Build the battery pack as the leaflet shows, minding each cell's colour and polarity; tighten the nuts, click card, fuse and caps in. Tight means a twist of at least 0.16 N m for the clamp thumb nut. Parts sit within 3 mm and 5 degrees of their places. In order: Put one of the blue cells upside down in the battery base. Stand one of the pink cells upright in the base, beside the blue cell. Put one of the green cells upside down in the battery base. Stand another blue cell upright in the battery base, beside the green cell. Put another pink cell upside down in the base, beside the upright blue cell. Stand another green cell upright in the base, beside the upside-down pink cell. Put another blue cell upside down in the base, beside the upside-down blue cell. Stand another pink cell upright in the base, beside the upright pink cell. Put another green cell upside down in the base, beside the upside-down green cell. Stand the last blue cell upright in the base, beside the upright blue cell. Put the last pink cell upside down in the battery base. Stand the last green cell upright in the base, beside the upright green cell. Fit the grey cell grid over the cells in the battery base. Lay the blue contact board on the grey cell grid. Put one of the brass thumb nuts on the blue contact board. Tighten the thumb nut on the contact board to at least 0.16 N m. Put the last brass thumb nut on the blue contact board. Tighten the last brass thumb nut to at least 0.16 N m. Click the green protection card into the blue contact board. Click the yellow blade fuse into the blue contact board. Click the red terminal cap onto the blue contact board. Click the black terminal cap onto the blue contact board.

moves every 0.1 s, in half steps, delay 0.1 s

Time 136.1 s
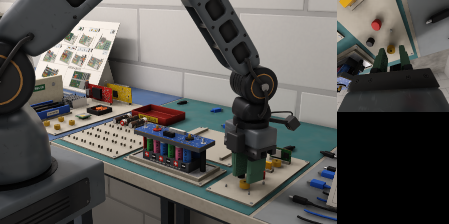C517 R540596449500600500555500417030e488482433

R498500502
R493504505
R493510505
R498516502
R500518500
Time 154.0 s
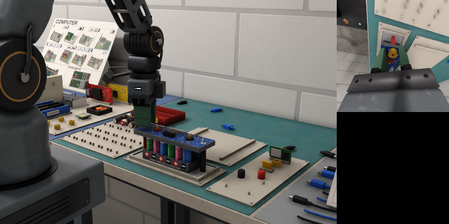C517 R486582496500600500514500599028e455468450

R500498500500384502500
R500500500502400500500
R500500500502482500500
R500500500500570500500
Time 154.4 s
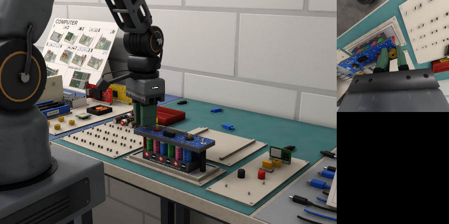C517 R485582496500600500444500583020e455468450

R500500500500610500500
R500500500500618500500
R500500500498616500500
R500500498498616500500
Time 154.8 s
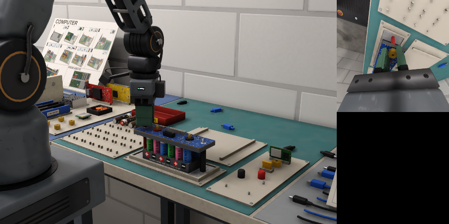C517 R485582496500600501521499598019e455468450

R500500498498618500500
R500500498498618500500
R500500498498616500500
R500500498498616500500
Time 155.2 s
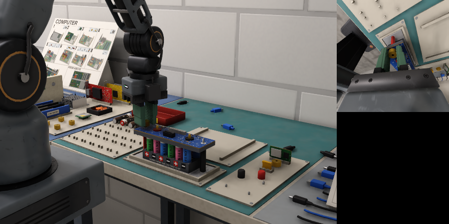C517 R485582496500600501589499545019e455468450

R500500498498616500500
R500500498498616500500
R500500498498616500500
R500500500498616500500
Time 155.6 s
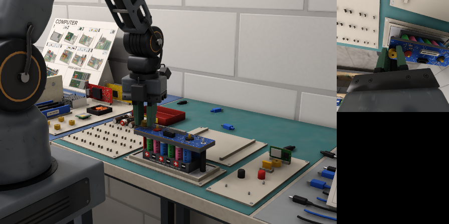C517 R485582496500600501592500460019e455468450

R500500500498618500500
R500500500498618500500
R500500500498616500500
R500500500498616500500
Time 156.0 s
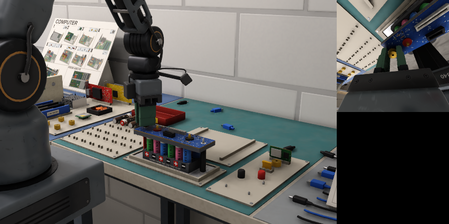C517 R485582496500600500527500404019e455468450

R500500500498616500500
R500500500498616500500
R500500500498618500500
R500500500498618500500
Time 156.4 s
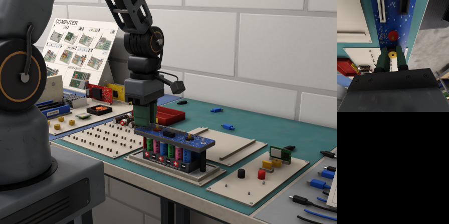C517 R485582496500600501443500418019e455468450

R500500500498616500500
R500500500498616500500
R500500500498616500500
R500500500498608500500
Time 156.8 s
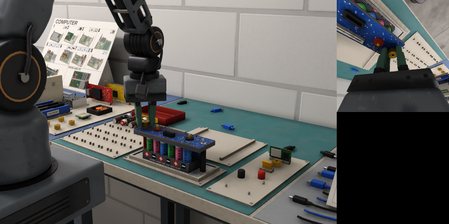C517 R485582496500600501400500493019e455468450

R500500500498568500500
R500500500498524500500
hold
R500500500500500500500
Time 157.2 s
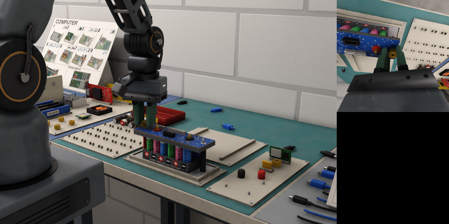C517 R485582496500600500406500533019e455468450

hold
R500500500500500500510
R500500500500498500509
R500500500500486500500
R500500500500446500500
R500500500500406500500
R500500500500388500500
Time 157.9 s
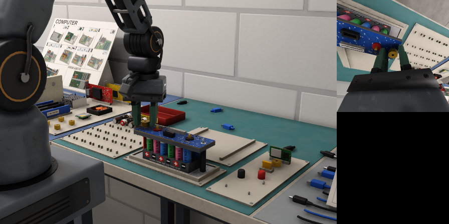C517 R485582496500600500400500506028e455468450

R500500500500384502500
R500500500502384502500
R500500500502384502500
R500500500500384500500
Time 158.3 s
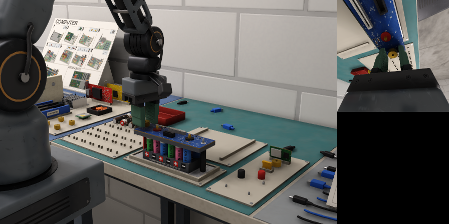C517 R485582496500600500432500427028e455468450

R500500500500384500500
R500500500502384500500
R500500498502384502500
R500500498500384502500
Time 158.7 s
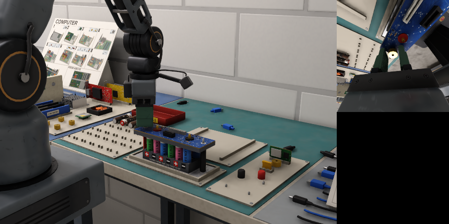C517 R485582496500600501513501401028e455468450

R500500500500384500500
R500498500500384500500
R500498500500384500500
R502500500502384500500
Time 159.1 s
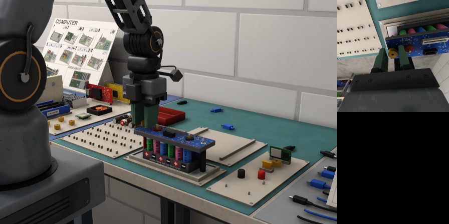C517 R485582495500600500585500447028e455468450

R500500500502384502500
R500500500500384502500
R500500500500384500500
R500500500500384500500
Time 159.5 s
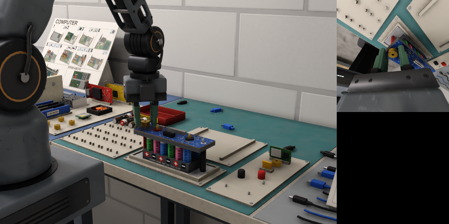C517 R485582496500600500595500532028e455468450

R500500500500384500500
R502500500502384500500
R500500500502384500500
R500500500500384500500
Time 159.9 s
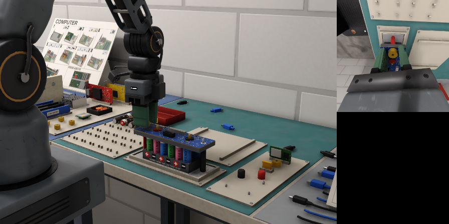C517 R486582496500600500535500594028e455468450

R500500502500384502472
R500500500500384502500
R500500500502402500500
R500500500500482500500
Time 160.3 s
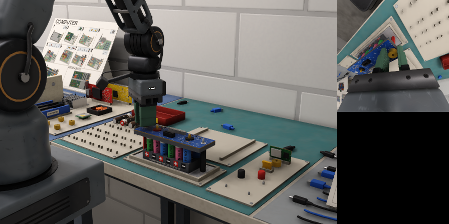C517 R486582496500600500452500588020e455468450

R500500500500570500500
R500500500500610500500
R500500500500616498500
R500500500498616498500
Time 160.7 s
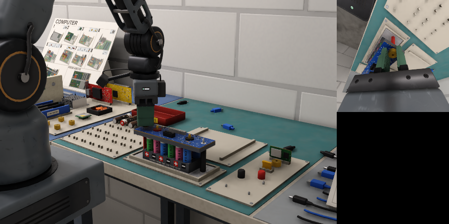C517 R486582496500600500499500600019e455468450

R500500500498616500500
R500500500498618500500
R500500500498618500500
R500500500498616500500
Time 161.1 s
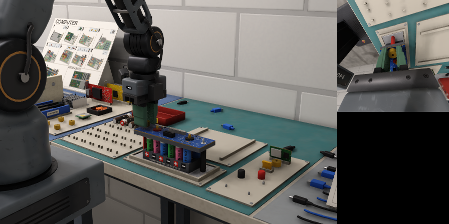C517 R486582496500600500577500564019e455468450

R500500500498616500500
R500500500498616500500
R500500500498616500500
R500500500500616500500
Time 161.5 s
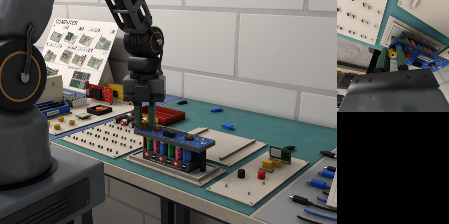C517 R485582496500600500598500481019e455468450

R500500500500618498500
R500500500498618498500
R500500500498616500500
R500500500498616500500
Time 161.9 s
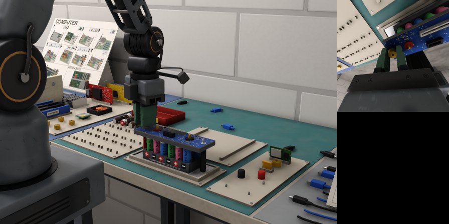C517 R485582496500600500547500412019e455468450

R500500500498616498500
R500500500498616498500
R500500500498616500500
R500500500498618500500
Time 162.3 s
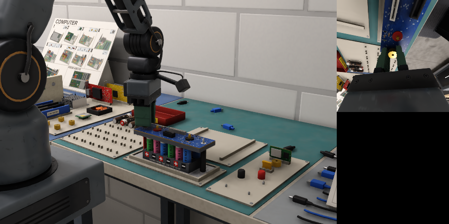C517 R485582496500600500462500407019e455468450

R500500500498618500500
R500500500498616500500
R500500500498616500500
R500500500498616500500
